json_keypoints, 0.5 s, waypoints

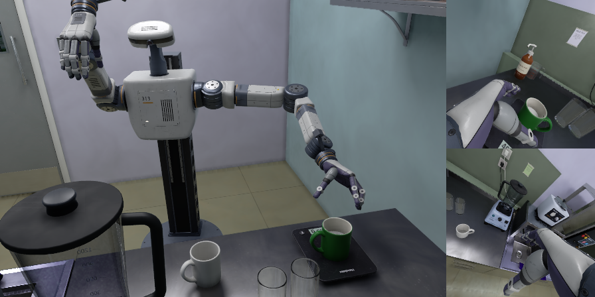R 624 -34 548, 0 0 -100, 100 0 0, 96, tips 15 -12 123, 21 106 124, 4 106 125, -13 107 122, -28 104 102. L 632 618 146, 81 -37 -46, -45 -89 -8, 96, tips 15 12 123, 21 -106 124, 4 -106 125, -13 -107 122, -28 -104 102. Camera 1524 359 733, -90 -7 -42, -5 100 -5
{"right": {"points": [624.5, -33.9, 668.0, 566.5, -33.9, 548.0, 682.5, -33.9, 547.9], "thumb": [15.0, -12.0, 123.1], "index": [21.1, 105.6, 124.2], "middle": [4.0, 106.3, 125.3], "ring": [-12.5, 106.7, 121.6], "little": [-28.1, 104.4, 102.2]}, "left": {"points": [535.0, 663.1, 201.1, 605.6, 566.9, 141.8, 658.1, 670.0, 150.5], "thumb": [15.0, 12.0, 123.1], "index": [21.1, -105.7, 124.2], "middle": [4.0, -106.2, 125.3], "ring": [-12.5, -106.9, 121.5], "little": [-28.1, -104.4, 102.2]}}

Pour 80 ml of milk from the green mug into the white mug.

{"right": {"points": [624.8, -34.0, 667.8, 566.8, -33.9, 547.8, 682.8, -34.0, 547.8]}, "left": {"points": [534.4, 667.1, 162.6, 614.5, 569.7, 119.4, 661.9, 675.4, 124.4]}}
